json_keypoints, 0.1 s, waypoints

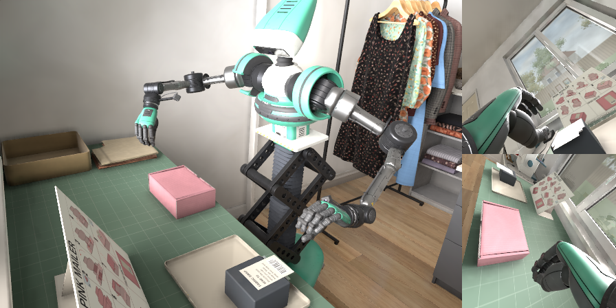R 558 -168 928, 0 0 -100, 63 78 0, 0, tips 15 42 123, 22 51 126, 4 49 125, -13 51 122, -27 53 109. L 424 570 915, 91 5 -41, -41 -2 -91, 33, tips 15 -23 124, 21 -71 125, 4 -71 125, -12 -72 122, -28 -74 109. Base. Camera 991 1094 1440, -50 -77 -39, -85 53 3
{"right": {"points": [558.5, -168.5, 1048.2, 551.9, -175.8, 928.2, 564.5, -160.2, 928.2], "thumb": [14.9, 41.7, 123.5], "index": [22.1, 51.3, 125.5], "middle": [4.2, 49.3, 125.0], "ring": [-12.9, 51.4, 121.7], "little": [-27.2, 52.7, 109.2]}, "left": {"points": [315.2, 563.2, 964.7, 413.2, 569.1, 890.6, 435.3, 570.1, 939.2], "thumb": [15.1, -22.5, 124.0], "index": [20.9, -71.0, 125.3], "middle": [3.9, -71.0, 125.0], "ring": [-12.4, -72.1, 121.8], "little": [-27.6, -74.2, 109.2]}, "base": [0.0, 0.0, 0.000]}

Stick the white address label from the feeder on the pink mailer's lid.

{"right": {"points": [558.0, -167.4, 1048.4, 551.6, -174.7, 928.4, 564.3, -159.2, 928.4], "thumb": [15.1, 43.6, 122.9], "index": [21.7, 48.8, 124.6], "middle": [4.2, 49.6, 125.2], "ring": [-12.9, 51.6, 121.7], "little": [-27.2, 53.4, 109.2]}, "left": {"points": [342.4, 564.8, 906.3, 440.1, 570.7, 831.9, 462.3, 571.7, 880.4], "thumb": [15.2, -22.4, 123.9], "index": [20.9, -71.5, 125.3], "middle": [3.9, -71.0, 124.8], "little": [-27.6, -74.2, 109.3]}, "base": [0.6, -0.1, 0.000]}
